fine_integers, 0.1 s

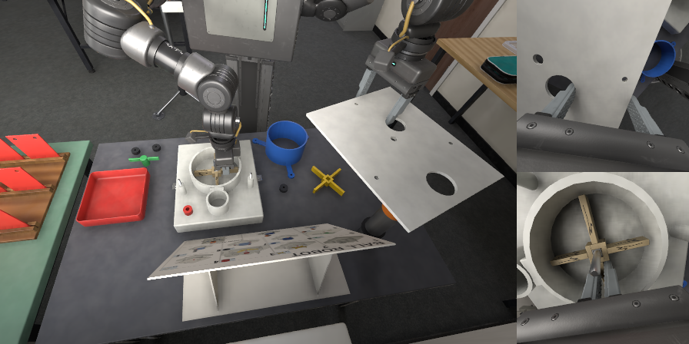R 488 24 68, 0 0 -100, -95 -30 0, 7. L 441 371 337, -1 0 -100, -81 -59 1, 82. Base. Camera 907 162 667, -58 -5 -81, -15 99 5
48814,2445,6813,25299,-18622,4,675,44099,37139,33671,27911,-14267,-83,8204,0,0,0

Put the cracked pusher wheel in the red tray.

48743,2415,7796,25297,-18640,-26,0,44092,37121,33835,27995,-14311,73,7209,1,-1,1
